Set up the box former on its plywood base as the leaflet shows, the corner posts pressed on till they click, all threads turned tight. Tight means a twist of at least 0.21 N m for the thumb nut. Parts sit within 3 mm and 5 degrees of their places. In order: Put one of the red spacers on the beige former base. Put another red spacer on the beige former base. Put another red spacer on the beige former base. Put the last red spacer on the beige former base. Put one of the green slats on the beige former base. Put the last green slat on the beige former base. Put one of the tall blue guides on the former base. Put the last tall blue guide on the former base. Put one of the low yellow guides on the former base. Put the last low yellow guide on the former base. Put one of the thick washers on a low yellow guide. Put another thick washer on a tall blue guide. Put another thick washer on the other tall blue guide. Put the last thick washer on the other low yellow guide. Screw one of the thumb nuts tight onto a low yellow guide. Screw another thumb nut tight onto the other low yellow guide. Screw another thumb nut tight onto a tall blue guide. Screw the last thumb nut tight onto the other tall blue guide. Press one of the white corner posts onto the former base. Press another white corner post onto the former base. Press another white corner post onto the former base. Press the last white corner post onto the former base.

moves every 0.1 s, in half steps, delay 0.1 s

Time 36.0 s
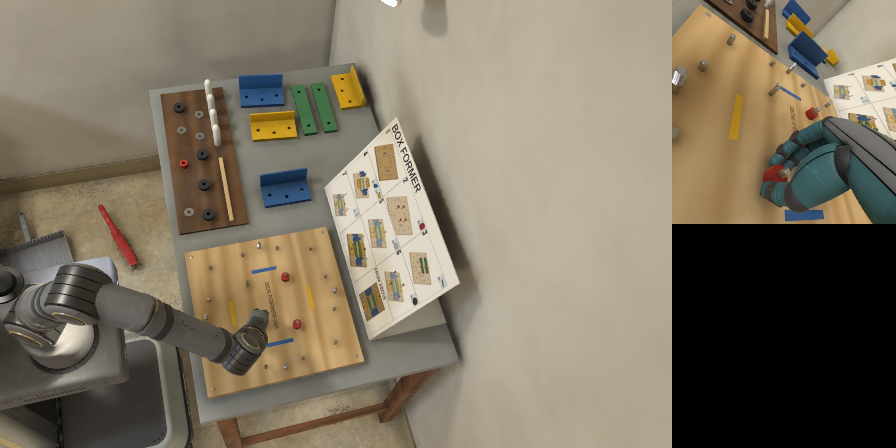C561 R485839365500600500531500595016t513525604i520553605m506554605e416748348

R498444503t500489500i500512500m500511500
R489426524500498500500t500488500i500512500m500511500
R476420551500496500500m500508500
R457434589499494502500
R442454620499492502500i500502500
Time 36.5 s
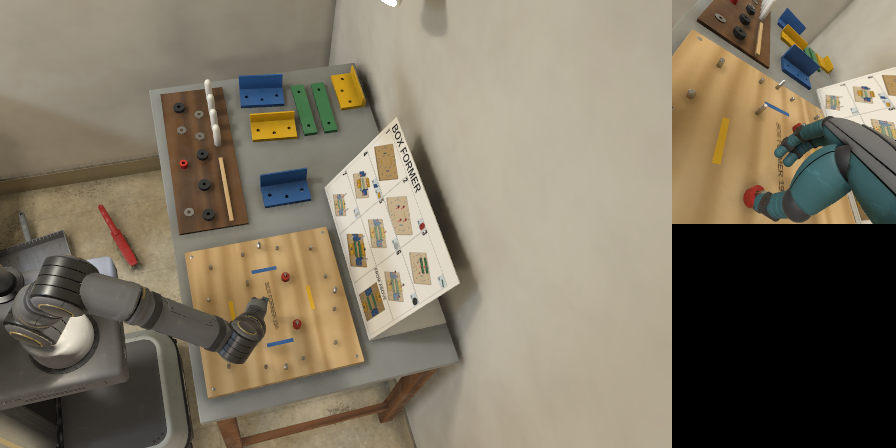C561 R482827370500600500529500596042t513512604i520567605m506567605e408744352

R430472641500490500500
R426484650500490500500
R424492654500488500500
R423498655502490501500
R423500655502490501500
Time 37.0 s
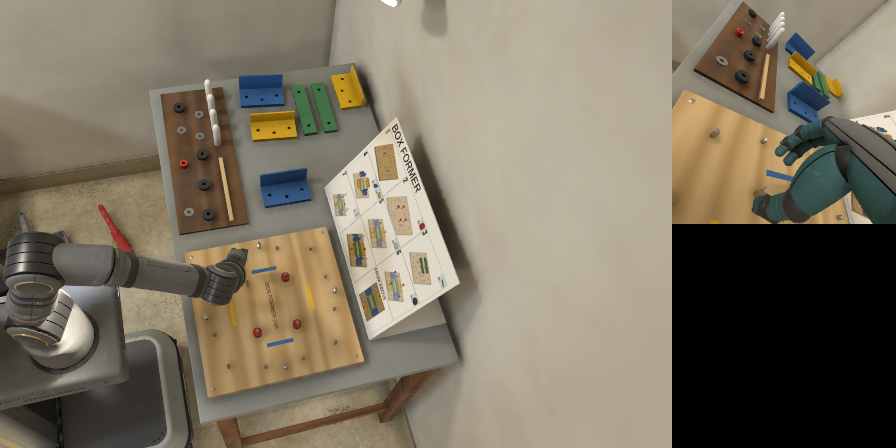C561 R469823398500600499523501597044t513511604i520568605m506567605e398740359

R423502655502490501500
R424502654500488500500
R424504654500488500500
R424506654500488500500
R423508655502490501500
